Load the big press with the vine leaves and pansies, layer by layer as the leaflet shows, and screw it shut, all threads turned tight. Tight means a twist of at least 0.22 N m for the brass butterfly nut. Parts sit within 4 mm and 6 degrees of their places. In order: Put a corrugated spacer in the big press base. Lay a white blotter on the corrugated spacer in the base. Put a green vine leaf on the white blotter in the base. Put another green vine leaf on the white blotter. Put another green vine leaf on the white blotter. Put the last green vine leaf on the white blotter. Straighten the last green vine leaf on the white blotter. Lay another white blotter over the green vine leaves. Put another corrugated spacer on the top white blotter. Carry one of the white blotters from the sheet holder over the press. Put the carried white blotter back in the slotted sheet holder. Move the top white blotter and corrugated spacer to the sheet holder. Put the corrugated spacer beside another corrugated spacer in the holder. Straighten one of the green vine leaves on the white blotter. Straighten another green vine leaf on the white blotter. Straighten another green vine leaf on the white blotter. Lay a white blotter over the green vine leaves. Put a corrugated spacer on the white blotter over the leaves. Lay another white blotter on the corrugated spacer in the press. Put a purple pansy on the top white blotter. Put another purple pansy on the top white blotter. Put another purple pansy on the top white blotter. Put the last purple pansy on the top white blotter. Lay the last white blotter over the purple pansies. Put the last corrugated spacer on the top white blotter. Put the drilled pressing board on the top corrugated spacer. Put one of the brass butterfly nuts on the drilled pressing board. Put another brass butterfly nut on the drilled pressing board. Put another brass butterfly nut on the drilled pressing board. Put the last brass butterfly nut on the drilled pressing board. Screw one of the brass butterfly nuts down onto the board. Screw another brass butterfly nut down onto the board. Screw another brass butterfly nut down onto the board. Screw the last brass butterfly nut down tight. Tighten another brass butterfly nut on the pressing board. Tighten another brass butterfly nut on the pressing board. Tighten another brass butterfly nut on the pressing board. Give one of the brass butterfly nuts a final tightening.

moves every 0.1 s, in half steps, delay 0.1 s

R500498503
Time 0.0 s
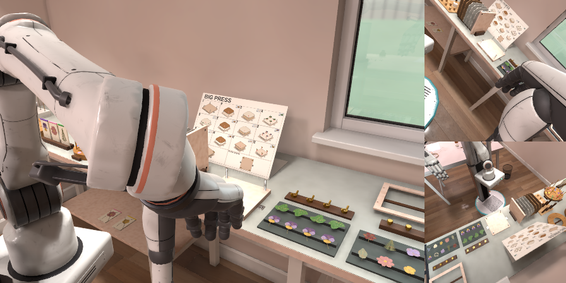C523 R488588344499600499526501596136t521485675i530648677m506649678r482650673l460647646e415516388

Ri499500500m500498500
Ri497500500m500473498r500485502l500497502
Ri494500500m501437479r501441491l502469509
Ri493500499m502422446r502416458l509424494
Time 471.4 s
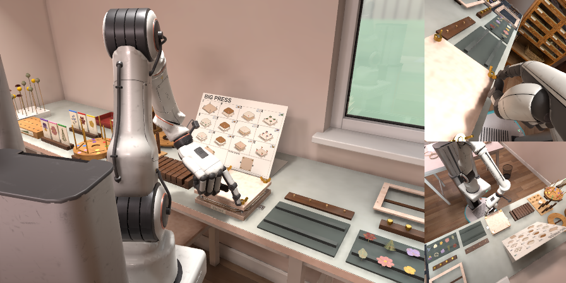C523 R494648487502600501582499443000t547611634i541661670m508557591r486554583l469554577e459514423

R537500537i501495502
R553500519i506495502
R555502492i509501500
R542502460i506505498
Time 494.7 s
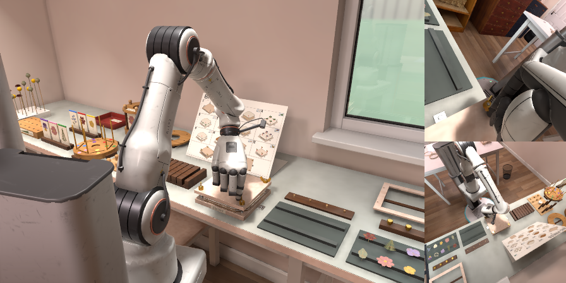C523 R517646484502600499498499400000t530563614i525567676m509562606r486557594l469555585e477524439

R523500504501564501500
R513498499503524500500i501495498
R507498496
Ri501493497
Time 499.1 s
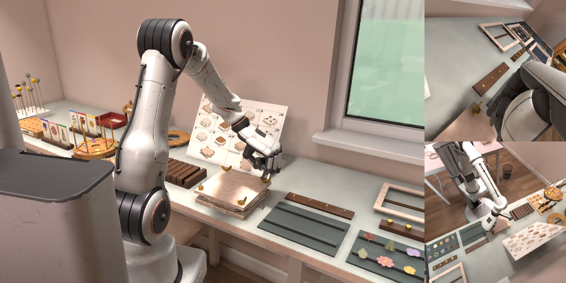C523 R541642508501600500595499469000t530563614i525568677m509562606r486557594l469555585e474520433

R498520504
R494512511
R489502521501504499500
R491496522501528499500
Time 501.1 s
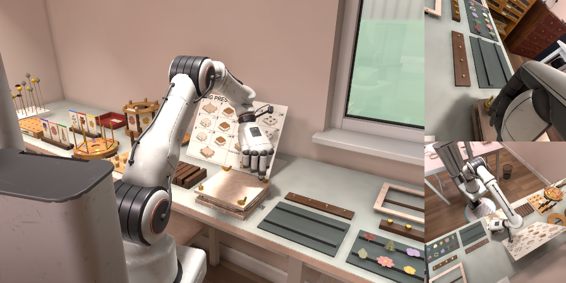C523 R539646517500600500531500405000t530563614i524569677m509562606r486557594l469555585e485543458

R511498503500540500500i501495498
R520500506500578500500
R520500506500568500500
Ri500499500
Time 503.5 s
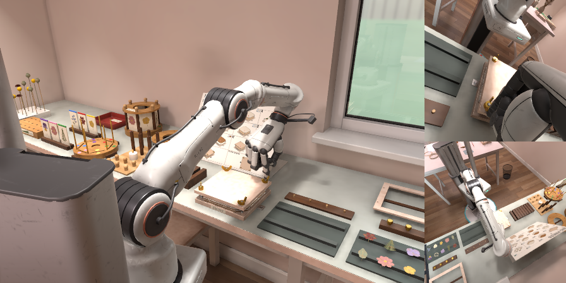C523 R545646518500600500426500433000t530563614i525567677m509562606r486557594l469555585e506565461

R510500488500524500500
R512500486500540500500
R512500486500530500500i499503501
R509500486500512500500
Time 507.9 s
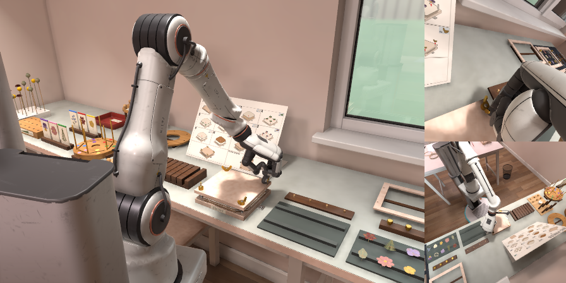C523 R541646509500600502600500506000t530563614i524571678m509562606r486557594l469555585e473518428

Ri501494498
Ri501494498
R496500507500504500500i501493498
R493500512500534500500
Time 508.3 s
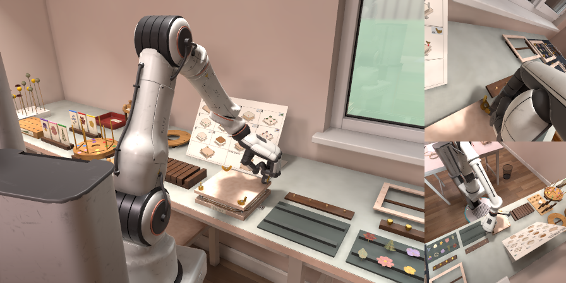C523 R540646509500600501600500497000t530563614i524571678m509562606r486557594l469555585e473518429

R487500518500562500500i501492498
R488500517500548500500
R492500515500518500500
Ri502487496
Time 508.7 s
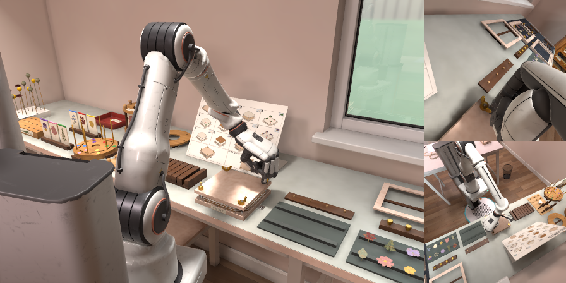C523 R539646510501600501594500466000t530563614i523575679m509562606r486557594l469555585e474522437

Ri502486495
R495500513501502501500i503485495
R497500517503522500500
R497500520503540500500i504480493
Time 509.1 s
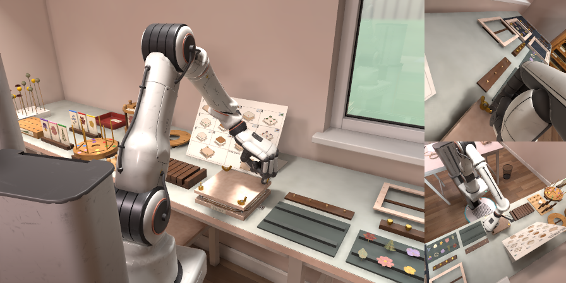C523 R539646510501600500593500463000t530563614i523576679m509562606r486557594l469555585e475523438

R497502520501530501500i504479493
Ri504477492
Ri503474491
Ri503473490
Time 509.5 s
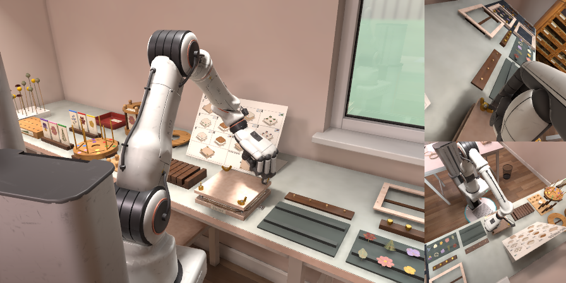C523 R539646511501600500583499445000t530563614i524578680m509562606r486557594l469555585e476527443

R497500511i504472490
R501500499i505471489
R508498485i505474490
R512484483i503475490
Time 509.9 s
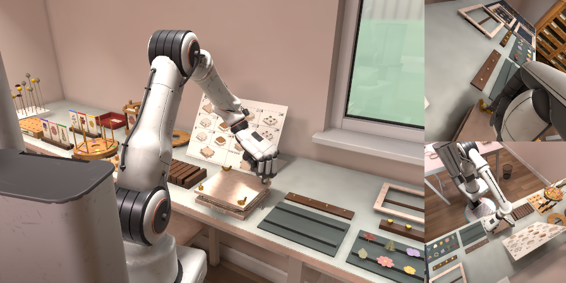C523 R540646510501600500583499445000t530563614i524575679m509562606r486557594l469555585e477526443

R507470488501496499500
R477466511501484499500i504482491
R439474541500468500500i503484492
R410486562499456499500i500501500
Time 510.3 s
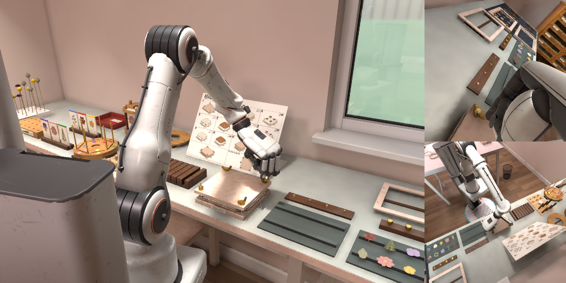C523 R540642509501600501586500450000t529561615i526557673m509562606r486557594l469555585e475523438

R400496569499450499500i499506503
R399500568500450500500i499505502
R413498559501456501500i499506502
R431498546503466503500i499506502
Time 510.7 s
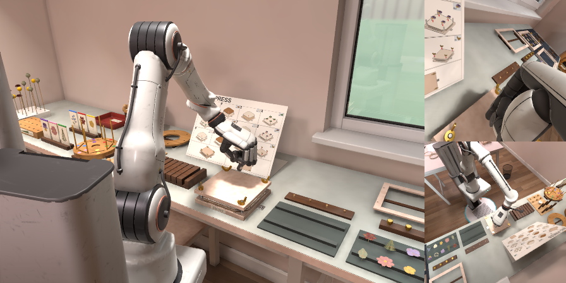C523 R520641523502600500598498482000t530562614i526560674m509562606r486557594l469555585e467521438

R452498531501476501500
R478498515501486501500i499505502
hold
Ri500501500
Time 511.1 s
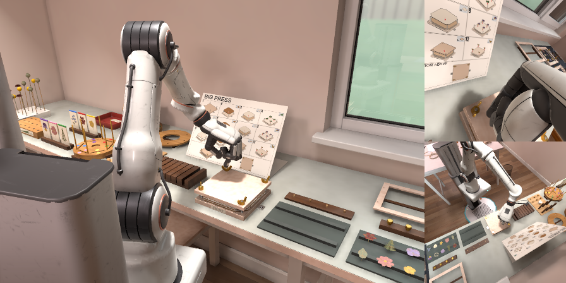C523 R508641531502600500600498501000t530563614i525566676m509562606r486557594l469555585e463521438

R500498497i500500501
R499500499i500499500
R499512499i500501500
R500522500500500503500
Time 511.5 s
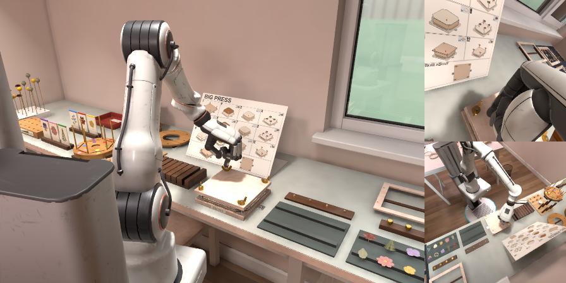C523 R508641531501600501600499502000t530563614i525566676m509562606r486557594l469555585e463521437

R499526501
R497520503i499502501
R488512508
R482502516500504500500
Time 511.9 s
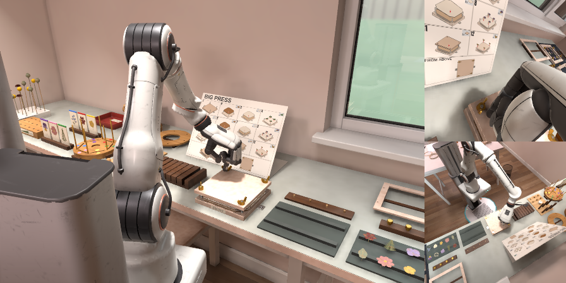C523 R508646531500600500600500502000t530562614i525565676m509562606r486557594l469555585e464522440

R484496518500532500500
R490498515500564500500i500501500
R491500517500578500500
R494500517500574500500i500499500
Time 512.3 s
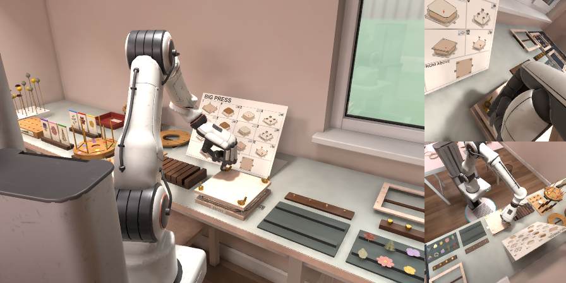C523 R505646535500600501597500477000t530563614i524568677m509562606r486557594l469555585e463528448

R498500513500548500500i500502501
hold
Ri500498499
hold
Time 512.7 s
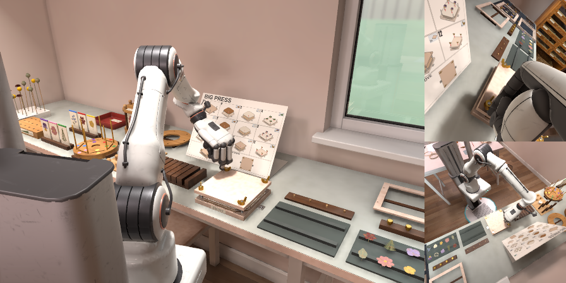C523 R503646537501600501583500444000t530563614i524570678m509562606r486557594l469555585e464536458

R503498500500506500500i500497499
R505498506500540500500i501497499
R507498513500576500500i501496499
R505500511500566500500i500497499
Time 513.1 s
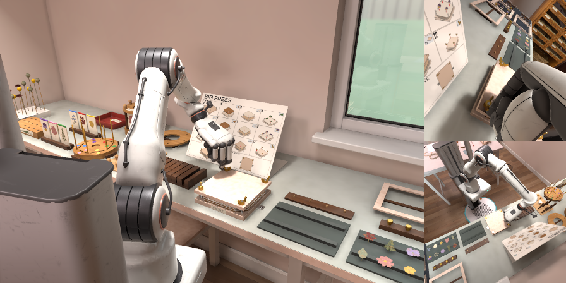C523 R504646538501600501575500434000t530563614i524568677m509562606r486557594l469555585e465540461

R504500504501530501500i500499500
R503498497501506501500
R503498497
Ri500501500
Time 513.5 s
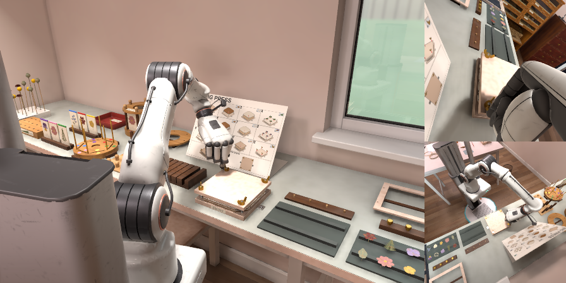C523 R504647539501600501553500415000t530563614i525566676m509562606r486557594l469555585e468548467

R507498502500528500500
R512498507500570500500i500502500
R514502509499574501500
R507502504500540503500i499503501
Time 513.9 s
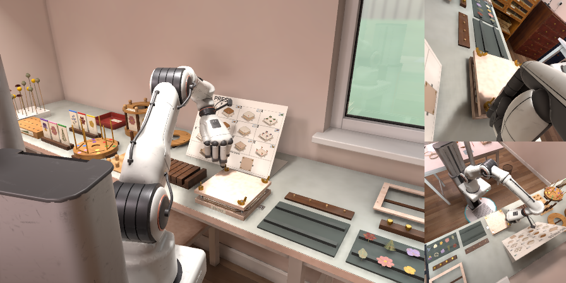C523 R505646540501600501539500408000t530562614i525565676m509562606r486557594l469555585e472555471

R504500499501512501500i499503501
Ri499504501
Ri499504501
R507500499500518500500i499505502
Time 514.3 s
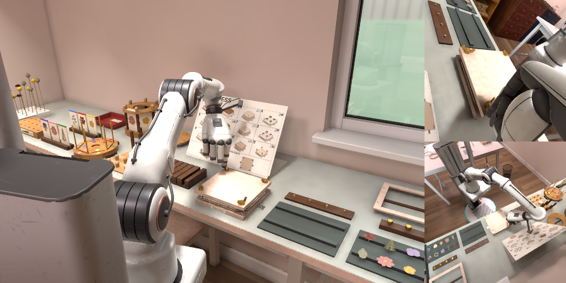C523 R506646541501600500513500401000t530562614i525566676m509562606r486557594l469555585e475561473

R516500502500556500500
R520500503500578500500i499505502
R517502501500554500500
R510502496
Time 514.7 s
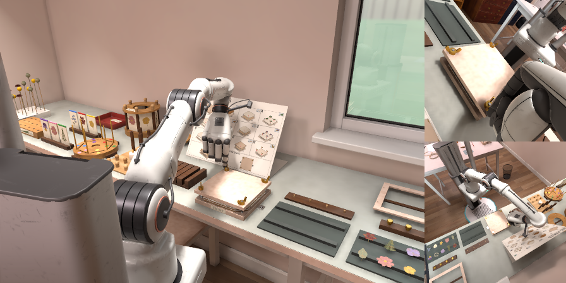C523 R508646542501600500479500402000t530563614i524568677m509562606r486557594l469555585e481570476

hold
hold
R516500493500532500500
R522500491500562500500
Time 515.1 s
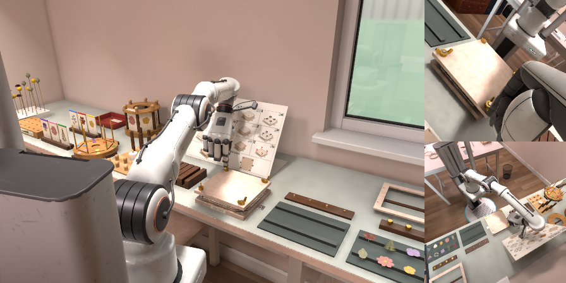C523 R508646542501600500471500404000t530563614i524568677m509562606r486557594l469555585e482573476

R523502489499554501500
R514500492500526503500i499504501
hold
hold
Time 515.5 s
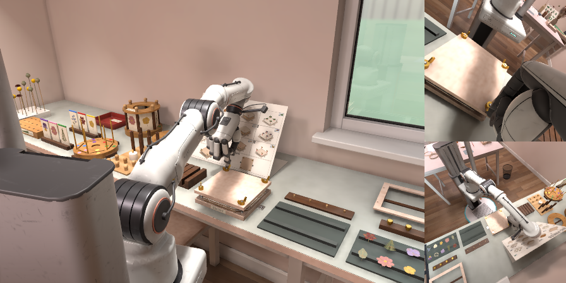C523 R510647541500600499442500419000t530563614i524567677m509562606r486557594l469555585e488576475

R507500493501504499500
R510500490499526499500i499505501
R516500488499550499500
R516502488500548500500i499506502
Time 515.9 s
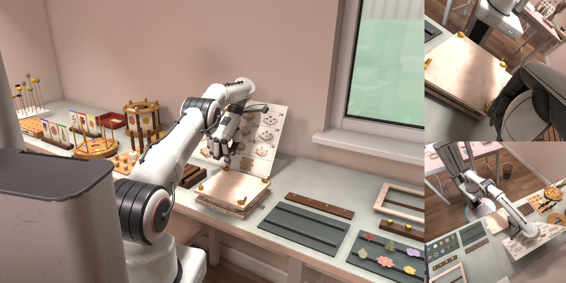C523 R510646541501600499435500424000t530563614i525567676m509562606r486557594l469555585e490574474

R510500490501526501500i499507502
Ri499506502
hold
hold
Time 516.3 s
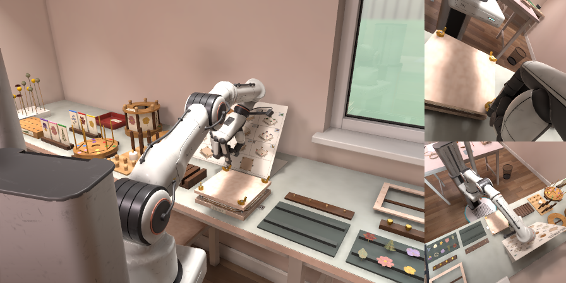C523 R512647541500600499420500440000t530563614i524568677m509562606r486557594l469555585e493571472

R494496500501502499500
R483488508501500499500
R483474505501488499500
R490468498503472497500i500499500
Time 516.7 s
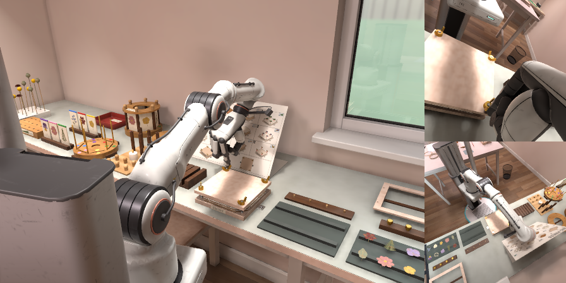C523 R511646542501600500420500440000t530563614i524571678m509562606r486557594l469555585e492570472

R497476491504452496500i501496499
R499492484503434494500
R499500482500420494500i500497499
R501500477500410494500
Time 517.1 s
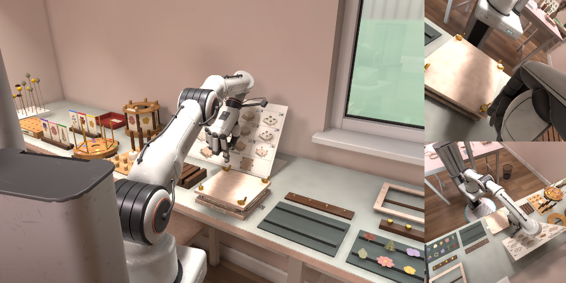C523 R510641541503600504445505417000t530563614i524569677m509562606r486557594l469555585e486566472

R501500477500404494500
R501498477500402494500
R502498479499402496500
R505498479497402494500
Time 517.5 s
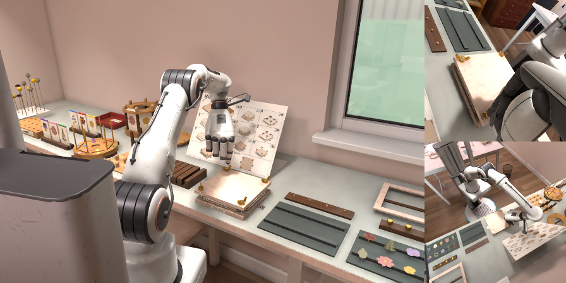C523 R510641538503600507502507400000t530563614i525567676m509562606r486557594l469555585e476551467

R503498480497402494500
R505498482496404496500
R505498482496404496500
R503498483496404496500
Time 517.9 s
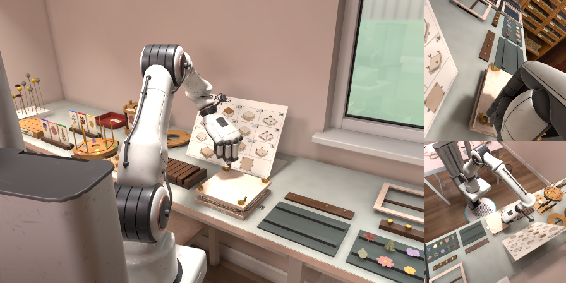C523 R511641535500600506575504433000t530563614i525567676m509562606r486557594l469555585e468534455

R502498482496408496500
R502498484496414498500
R502498487497428497500
R502498487497440497500
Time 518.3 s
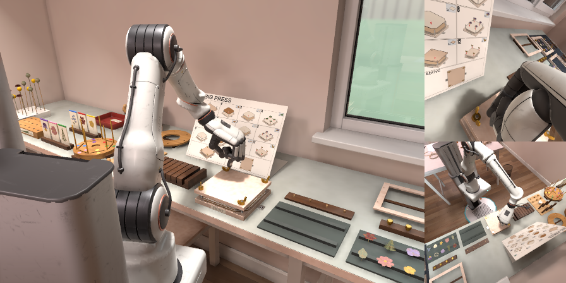C523 R512641532499600502600501496000t530563614i525567676m509562606r486557594l469555585e465522439

R500500489499456499500
R502498493500468500500
R500498497500484500500
hold
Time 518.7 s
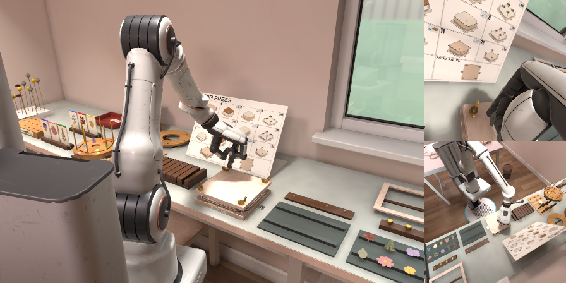C523 R512641530500600499595500532000t530563614i525567676m509562606r486557594l469555585e465518431

hold
R500498497
hold
hold
R497510500503498500500
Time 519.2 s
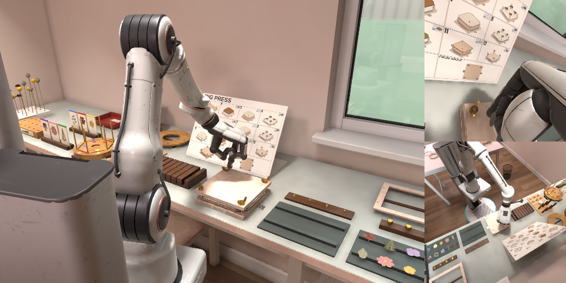C523 R512641530500600499594500533000t530563614i525567676m509562606r486557594l469555585e465518431

R494520503
R493524504
R491520505501500501500
R484512507
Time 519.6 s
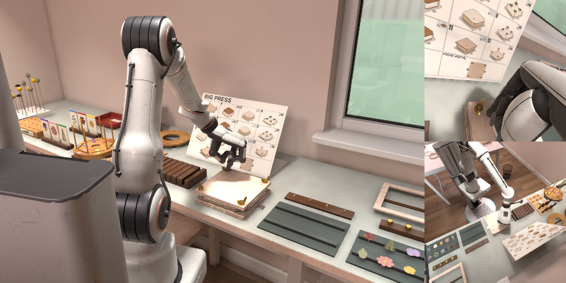C523 R511645531500600500594500534000t530563614i525567676m509562606r486557594l469555585e465518432

R477502508500504500500
R478496509500522500500
R484498509500542500500
R488500508500552500500
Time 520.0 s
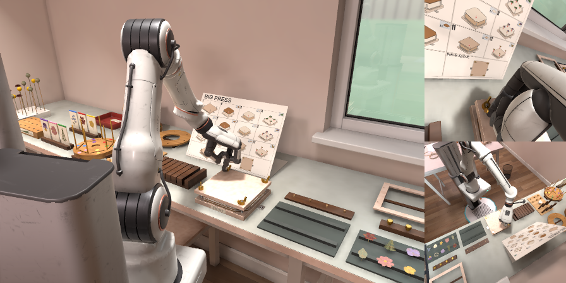C523 R507646533500600501597500523000t530563614i524567677m509562606r486557594l469555585e464520436

R488498511500550500500
R491498511500530500500
hold
R498500510
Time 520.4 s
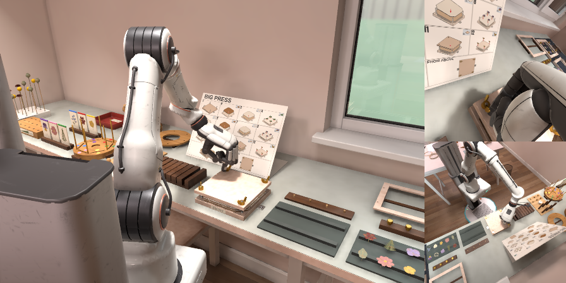C523 R505646533500600501600500494000t530563614i524571678m509562606r486557594l469555585e463524443

Ri501496499
R498500510500504500500i501495499
R495500513500526500500
R494500517501544501500i501494498
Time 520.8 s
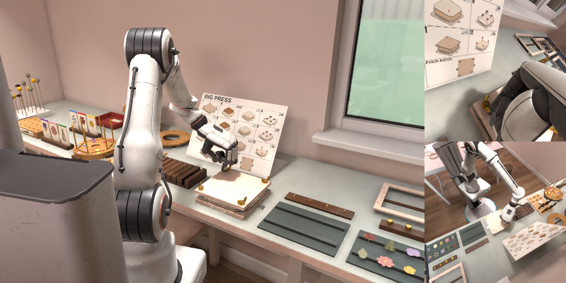C523 R505646533500600500599500489000t530563614i524571678m509562606r486557594l469555585e463525444

R495500515501532501500i501493498
R497502514500512500500i502491497
Ri502490497
hold
